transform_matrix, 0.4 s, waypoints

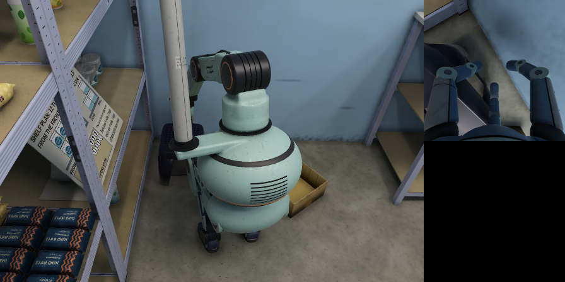R 646 56 199, 41 3 -91, 22 -97 6, 50, tips 0 -33 147, 29 16 147, -29 17 147. Base. Camera -851 362 1393, 71 -23 -66, -28 -96 2
matrix: 0.884 0.218 0.413 0.646 0.223 -0.974 0.035 0.056 0.410 0.061 -0.910 0.199; gripper: 0.050; thumb: 0.000 -0.033 0.147; index: 0.029 0.016 0.147; middle: -0.029 0.017 0.147
base: 0.000 0.000 0.000

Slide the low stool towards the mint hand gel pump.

matrix: 0.885 0.218 0.413 0.646 0.223 -0.974 0.035 0.056 0.409 0.061 -0.910 0.199; index: 0.028 0.017 0.147; middle: -0.028 0.017 0.147
base: -0.007 0.003 0.000
